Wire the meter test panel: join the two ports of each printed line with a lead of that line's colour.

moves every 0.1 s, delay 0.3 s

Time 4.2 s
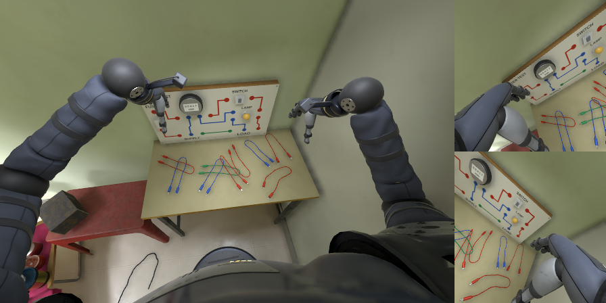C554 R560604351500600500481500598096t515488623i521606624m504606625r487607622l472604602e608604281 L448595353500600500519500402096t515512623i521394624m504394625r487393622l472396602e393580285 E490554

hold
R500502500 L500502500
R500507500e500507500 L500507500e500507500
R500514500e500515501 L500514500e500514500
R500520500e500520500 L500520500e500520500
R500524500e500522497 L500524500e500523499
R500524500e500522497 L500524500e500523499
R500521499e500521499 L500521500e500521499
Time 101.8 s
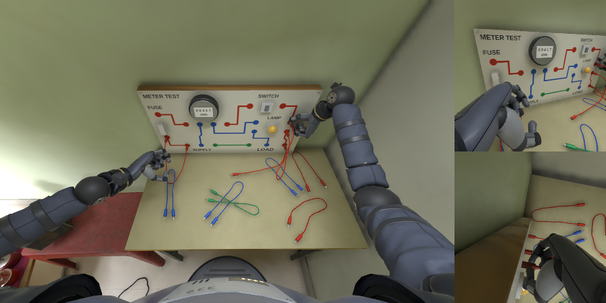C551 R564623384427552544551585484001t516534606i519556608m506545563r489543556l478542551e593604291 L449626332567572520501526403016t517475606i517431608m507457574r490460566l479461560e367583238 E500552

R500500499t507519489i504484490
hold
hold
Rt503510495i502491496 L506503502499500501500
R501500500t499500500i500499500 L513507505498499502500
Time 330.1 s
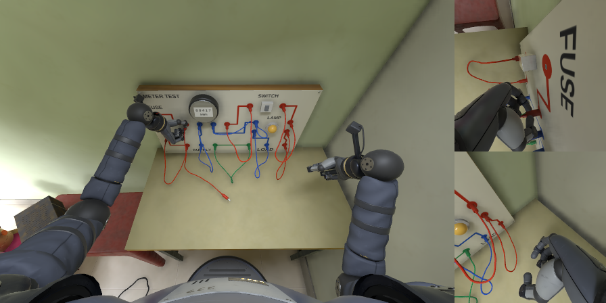C551 R572626333433571523571550551017t517524607i517569608m507543574r490540566l478539560e578631247 L456625382575536556538408507001t516465606i519444608m506455562r490457556l478459551e410611284 E500552

hold
hold
hold
Lt503485492i504516490m500500501r500500501l500500501
Lt501494496i501505495m500501505r500501504l501501503
Lt501504501i499492499m500503508r500502509l501502507
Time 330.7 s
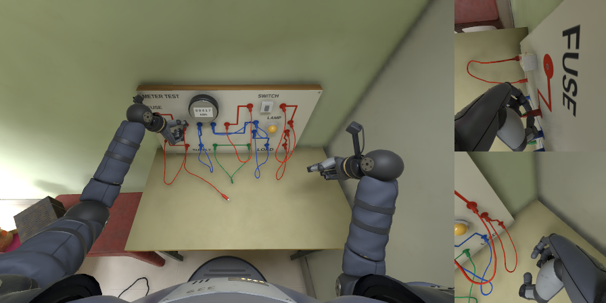C551 R572626333433571523571550550017t517524607i517569608m507543574r490540566l478539560e578631247 L456625381575535556538408507001t517465606i519444608m506455562r490457556l478459551e410612283 E500552

Lt500509501i498487499m500501509r500501506l501501504
Lt500510502i498487500
Lt500508502m500499504r500500502l500500502
Lt500503499i500498500l500500502
Lt500500499
L499500499m500500501r500500502l500500502
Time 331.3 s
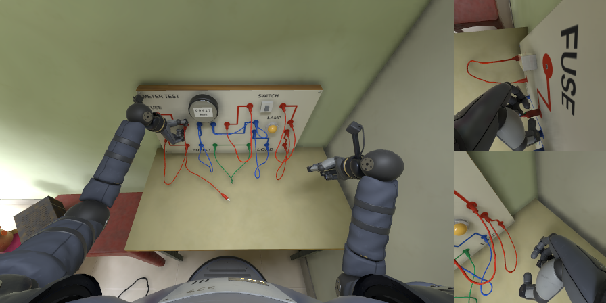C551 R572626332433571523571550550017t517524607i517569608m507543574r490540566l478539560e578631247 L456625381575535556538408507013t517473607i517433607m506457572r490459563l479460556e410612283 E500552

L497499497r500501501
L494497495
L491495492
L488494487l501501500
L484493481
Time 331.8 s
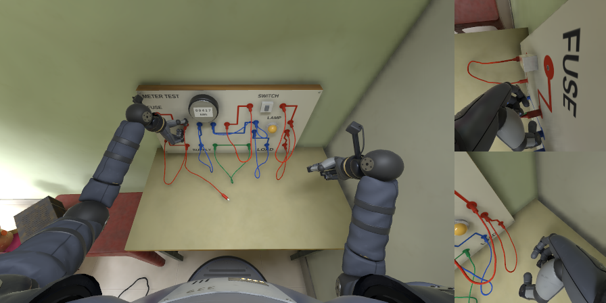C551 R572626332433571523571550550017t517524607i517569608m507543574r490540566l478539560e578631247 L456625380575535556538408507016t517475607i517431607m506457574r490459566l478460559e410612282 E500552

L487493475500502500500
L494494472500505500500e482500481
L504497472501510501500
L515501473501515501500
L523503475501518501500
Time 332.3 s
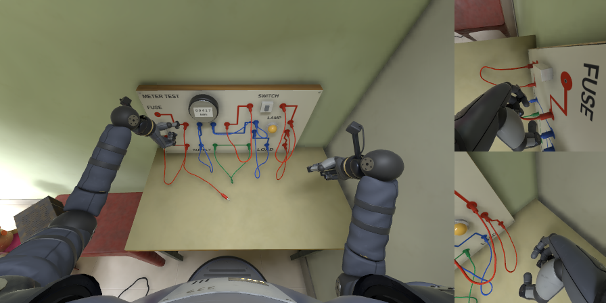C551 R572626332433571523571550550017t517524607i517569608m507543574r490540566l478539560e578631247 L449622372575535556538408506016t517475607i517431607m506457574r490460566l479461559e403612275 E500552

L526504476501519501500
L527504475502519501500
L527504475502519501500
L526503475501520502500
L527503475501520502500
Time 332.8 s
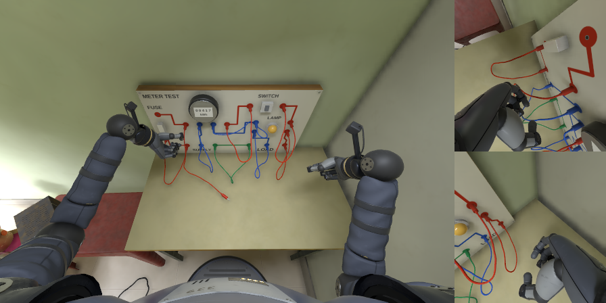C551 R572626332433571523571550550017t517524607i517569608m507543574r490540566l478539560e578631247 L458622356587536534540409494016t517475607i517431607m506457574r490460566l479461559e399613270 E500552

L527503476502519501500
L526504476501519501500
L526504475501519501500
L527503476502519501500
L527504476502519502500
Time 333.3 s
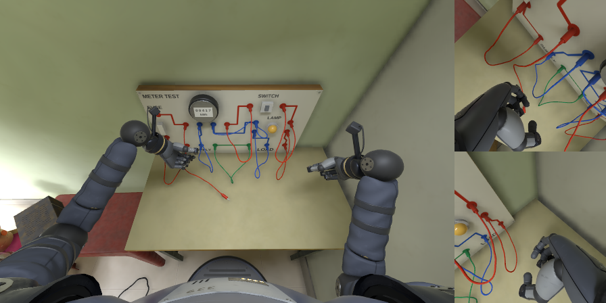C551 R572626332433571523571550550017t517524607i517569608m507543574r490540566l478539560e578631247 L473624342592538502537410477016t517475607i517431607m506457574r490460566l479461559e401614270 E500552

L527504475501519502500
L525504477502518501500
L521506482504518500500
L515510488507517500500
L508513495511514499500
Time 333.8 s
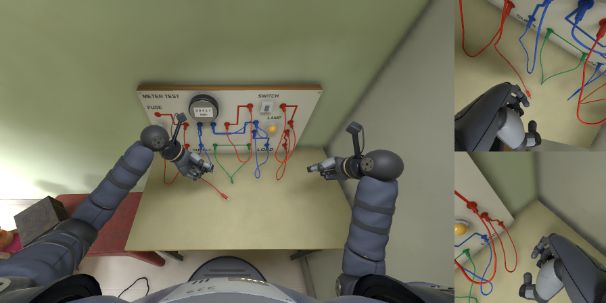C551 R572626332433571523571550550017t517524607i517569608m507543574r490540566l478539560e578631247 L488627327586541471529412462016t517475607i517431607m506457574r490460566l479461559e406615274 E500552

L503515500513513498500
L501517502513513498500
L501517503514513498500
L501517503514513498500
L501517502514512498500
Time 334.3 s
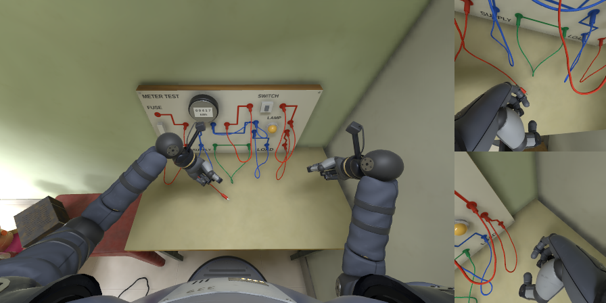C551 R572626332433571523571550550017t517524607i517569608m507543574r490540566l478539560e578631247 L494633321575547453514420442016t517475607i517431607m506457574r490460566l479461559e408616274 E500552

L501517502514512498500
L501516501514513498500
L501515502514513498500
L501514502514512498500
L502511502514512498500
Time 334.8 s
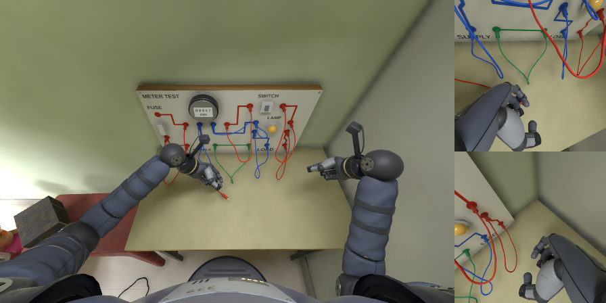C551 R572626332433571523571550550017t517524607i517569608m507543574r490540566l478539560e578631247 L495642322565557450495438422016t517475607i517431607m506457574r490460566l479461559e406617271 E500552

L501509502514513498500
L501508502514513498500
L501507501514513498500
L502507501514513498500
L502510502513512498500
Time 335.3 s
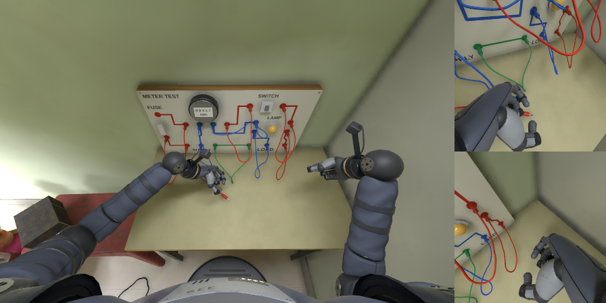C551 R572626332433571523571550550017t517524607i517569608m507543574r490540566l478539560e578631247 L495650324555568452472460413016t517475607i517431607m506457574r490460566l479461559e405617269 E500552

L501515502513512498500
L501522502513513498500
L501528502513512498500
L502527502511510498500
L501520501508507499500
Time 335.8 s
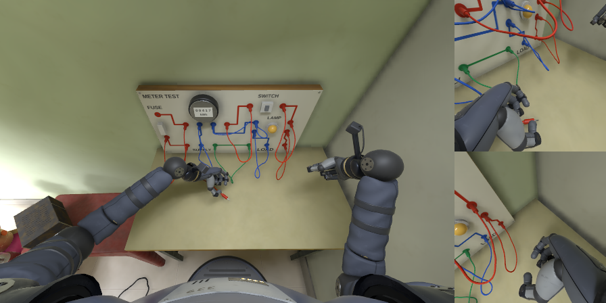C551 R572626332433571523571550550017t517524607i517569608m507543574r490540566l478539560e578631247 L496656325546578458450484415016t517475607i517431607m506457574r490460566l479461559e404617268 E500552

L500512501505504500500
L500505500502501500500
hold
hold
hold
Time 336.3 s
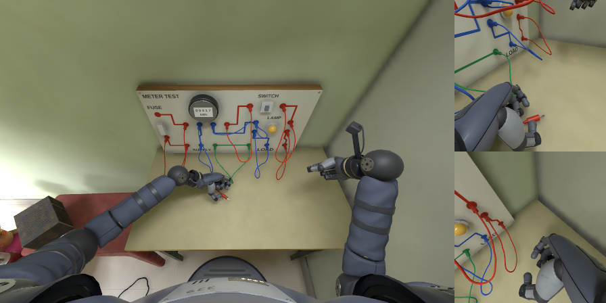C551 R572626332433571523571550550017t517524607i517569608m507543574r490540566l478539560e578631247 L496668326542584465436500423016t517475607i517431607m506457574r490460566l479461559e406619267 E500552

L499503500500499500500t500495500i500504501
L499507500500498500500
L499512500500497500500t501496500i501505500
L499514500500497499500i501506500
L499512500
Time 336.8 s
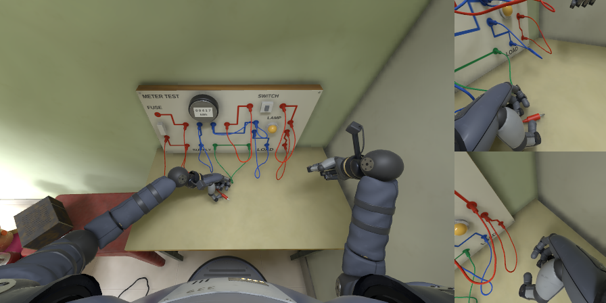C551 R572626332433571523571550550017t517524607i517569608m507543574r490540566l478539560e578631247 L496669326542584466437500422013t517473607i517432608m506457574r490460566l479461559e406619266 E500552

L500508501t500499500i500505500
L500505501t500498500i501505500
Lt500497500i501505500
Lt500496500i501505500
Lt500496500i500501500
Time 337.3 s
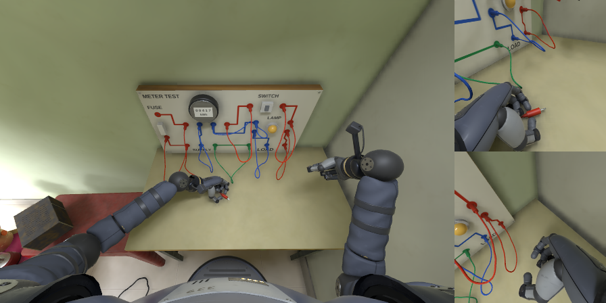C551 R572626332433571523571550550017t517524607i517569608m507543574r490540566l478539560e578631247 L496675326544584467440500420006t518470607i518440608m506457574r490460566l479461559e407621264 E500552

Lt500498499i500503499
Lt500495497i501506496m500500497r500499498l500499498
Lt500492496i501509495r500500497l500500497
L500499500t500494497i501507496m500500497l501500497
L500496499i501506497m500500497r500500497l501500497
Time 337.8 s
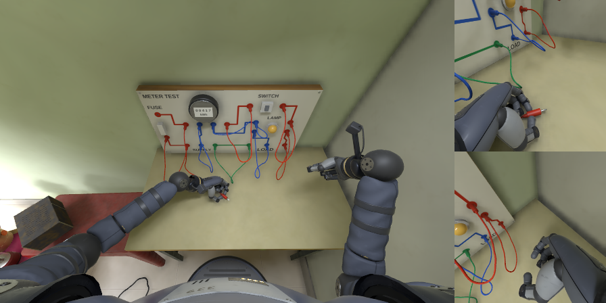C551 R572626333433571523571550550017t517524607i517569608m507543574r490540566l478539560e578631247 L496675326544584467440500420002t518467607i519443609m506457574r490460566l479461559e408621265 E500552

L499490499499498500500t500496498i501505498m500500497r500500497
L499483499498496499500m500500497l500500498
L497476499496493498500m500500497r500500497l500500498
L495471498495490498500m500500497r499499498l500499498
L493469495494487497500
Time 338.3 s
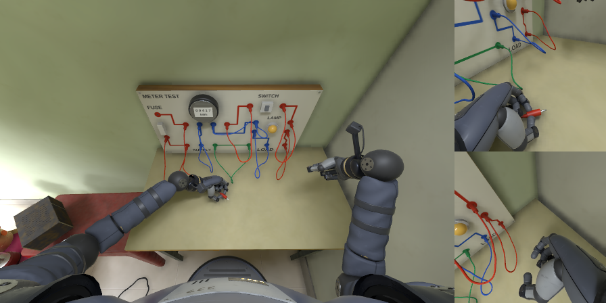C551 R572626332433571523571550550017t517524607i517569608m507543574r490540566l478539560e578631247 L495672326545583467441500419001t518466606i519444608m506456569r491460561l479461555e407620264 E500552

L491471493493485496500
L488472492492484496500m500499499r500498499l500499500
L487473492491484496500
L486475492492484496500
L485477491492484496500t500495498i501506497m500500499r500499499l500500499
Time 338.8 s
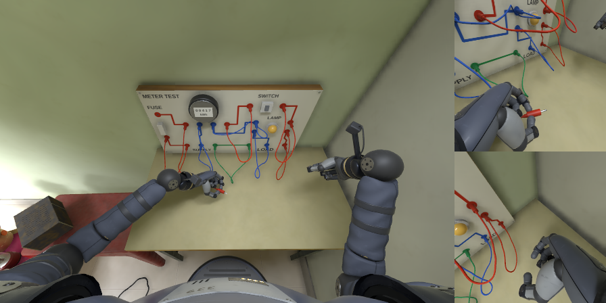C551 R572626332433571523570550550017t517524607i517569608m507543574r490540566l478539560e578631247 L492656324556577470461493408001t518466606i519444608m506456566r490459559l479460553e401619258 E500552

L483480491492484496500t500496498
L480484491492484496500
L478488491492484496500
L477490491491484496500
L477491492491484496500i501505498
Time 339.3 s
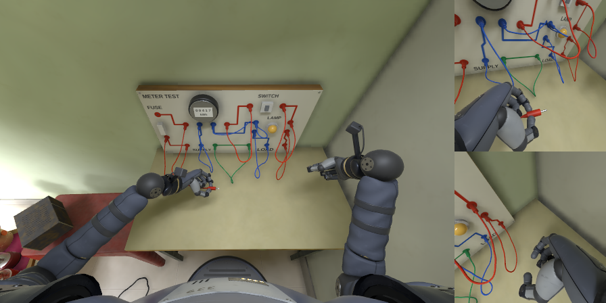C551 R572626332433571523570550550017t517524607i517569608m507543574r490540566l478539560e578631247 L485644320568569478487482403001t517466607i519444608m506456565r490457557l478459552e394617247 E500552

L476491492492484496500
L476491491492483496500i501506497
L476491492492483496500m500500501
L474491495492484496500t501495498
L472491499492484496500t500496498m500500499
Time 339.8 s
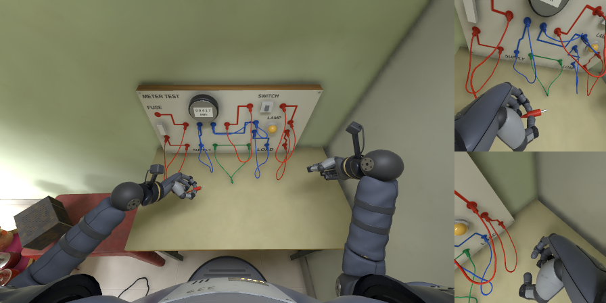C551 R572626332433571523570550550017t517524607i517569608m507543574r490540566l478539560e578631247 L471637315579560492517465408001t517466607i519444609m506456564r490457557l478459552e389614234 E500552

L469490504492484496500m500500499
L466490509492484497500
L466490511492484497500m500500501e491490497
L467490513492484496500r500500501
L470488519492484496500l500500501
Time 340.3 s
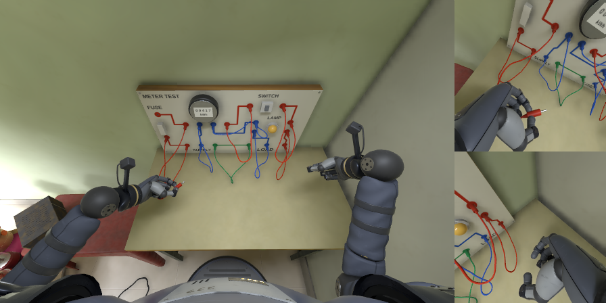C551 R572626332433571523570550550017t517524607i517569608m507543574r490540566l478539560e578631247 L456632315584554509541450423001t517466607i518444609m507456564r490457557l478459552e385609223 E500552

L475487526492484496500
L482485536492484496500
L487484544492483497500
L490483547492483497500
L490483547492484497500
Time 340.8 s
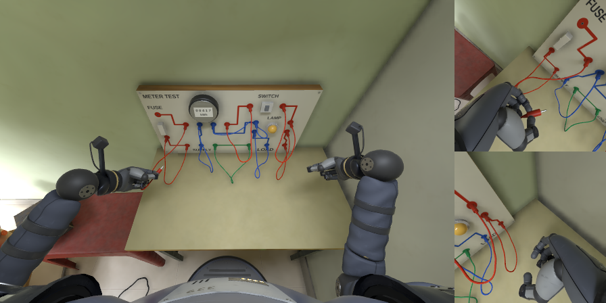C551 R572626333433571523571550550017t517524607i517569608m507543574r490540566l478539560e578631247 L441626325582551525555438444001t517466607i518444609m507456565r490457558l478459553e383606227 E500552

L490483546493484496500
L491484545493484496500
L493486542492484497500
L495489538492484497500l501500500
L497493533493485497500
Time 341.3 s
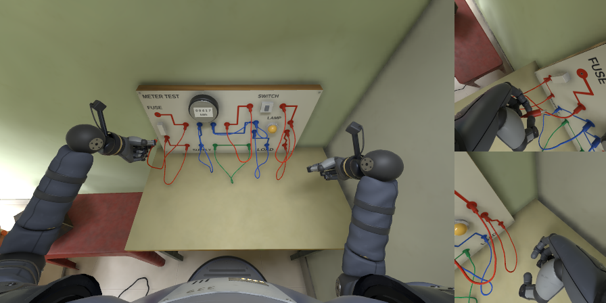C551 R572626332434571523571550550017t517524607i517569608m507543574r490540566l478539560e578631246 L433617352575550544563426476001t517466607i518444609m507456565r490457558l478459553e387609254 E500552

L498495528494487497500
L498497520496490498500
L499498513498494499500
L499499506499497500500
hold
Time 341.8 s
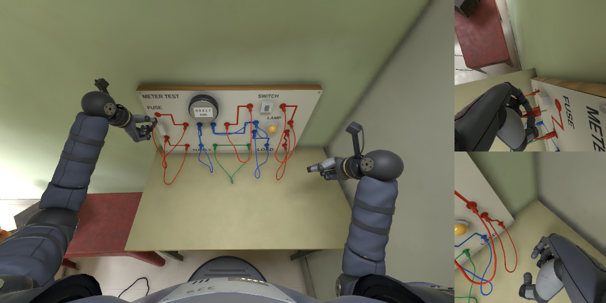C551 R572626332433571523571550550017t517524607i517569608m507543574r490540566l478539560e578631246 L431612370565552555562421502001t517466607i518444609m507456565r490457558l479459553e396606277 E500552

hold
hold
L500500502498502500500
L499500505496503500500
L500500507495504500500
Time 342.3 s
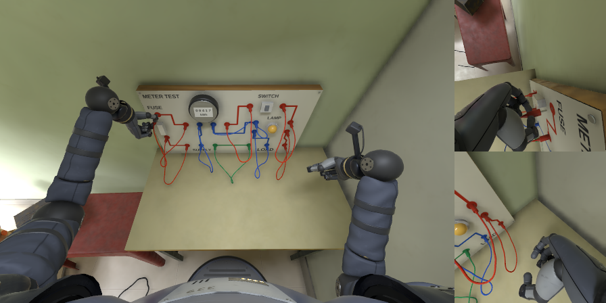C551 R572626332433571523571550550017t517524607i517569608m507543574r490540566l478539560e578631246 L430612374562553557561421507001t517466607i518444609m507456565r490457558l479459553e398605280 E500552

L500500507496504500500
L500500507
L500500506
L500500505
hold
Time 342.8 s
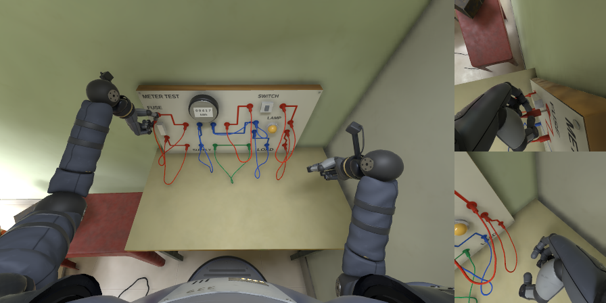C551 R572626332433571523571550550017t517524607i517569608m507543574r490540566l478539560e578631246 L430612376566557550561421509001t517466607i518444609m507456565r490457558l479459553e399602284 E500552

L500500503t501495498
Li501507497m500500499r500500499l500500499
Lt502494497i502508496r499500498
Lt502493497m500499498l500499498
Lt502490495i502511494m500500499
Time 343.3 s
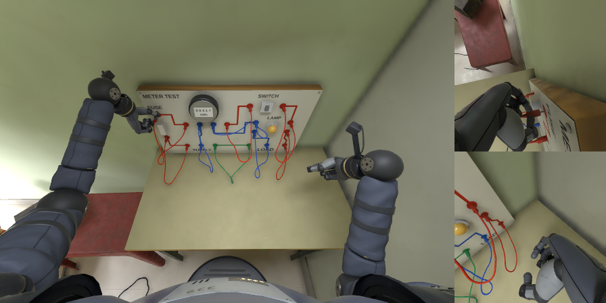C551 R572626333433571523571550551017t517524607i517569608m507543574r490540566l478539560e578631247 L430612378566557550561421509001t516466606i518444609m507456565r490457558l479459553e400602286 E500552

Lt503485492i503516490l501500500
L501499503t503482490i503518488
L501499504l500501500
L500500505m500499500l500500499
L500500506
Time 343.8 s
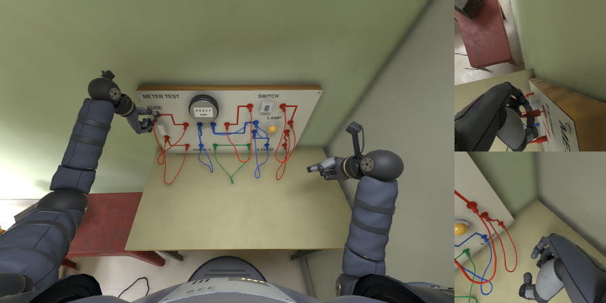C551 R572626333433571523571550551017t517524607i517569608m507543574r490540566l478539560e578631247 L430612378566557550561421509001t517466606i519445608m507455563r489457556l478458551e400602286 E500552

L500499506
L500499507
L500499508
L500499508
L501499508
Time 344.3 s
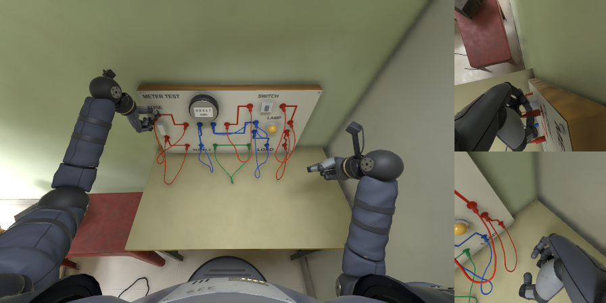C551 R572626333433571523571550551017t517524607i517569608m507543574r490540566l478539560e578631247 L430612380566557550561421509001t516465606i519444608m507455563r489458556l478459551e401601288 E500552

hold
L500499505
hold
hold
L500499502
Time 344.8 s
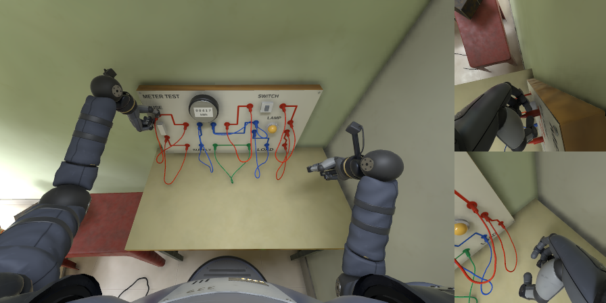C551 R572626333433571523571550551017t517524607i517569608m507543574r490540566l478539560e578631247 L430612381566557550561421509001t516465606i519444609m507455563r489458556l478459551e402601289 E500552

L500500499
hold
hold
Lt504483490i503516489m500500499r500499499
Lt504484491i503515490
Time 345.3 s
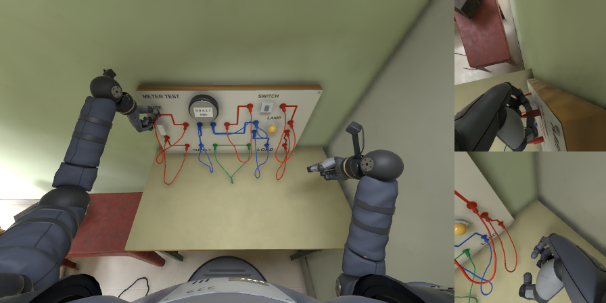C551 R572626332433571523571550550017t517524607i517569608m507543574r490540566l478539560e578631246 L430612380566557550561421509001t517466606i519445608m507455563r489458556l478459551e401601288 E500552

Rt499496500i499504500 Lt503490495i502510494
Rt498489503i498512504 Lt501496498i501504498
Rt498485511i498519515 Lt500501500i499500500m500500501r500501501
Rt499484516i499513515 Lt499502500i498498500
Ri500506509 Lt499504501i499497499
Ri500502503 L500500500t500505501i500496499
